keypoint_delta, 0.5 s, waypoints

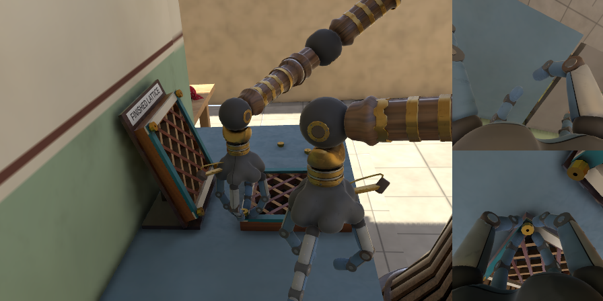R -10 651 1009, 0 100 1, 32 -1 95, 34, tips 0 -27 179, 26 0 179, 0 27 179, -26 0 178. L 135 543 641, 0 100 0, 85 0 -53, 33, tips 0 26 163, 146 0 157, 0 -26 162, -146 0 158. Base. Camera 713, -4 42 91, 100 9 0

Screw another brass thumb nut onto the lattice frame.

R522479534499501497500501506t500500500i500500500m500500499r500500500 L500500500504500498496500502t500499500i500500500m500501500r500500500 B500500500
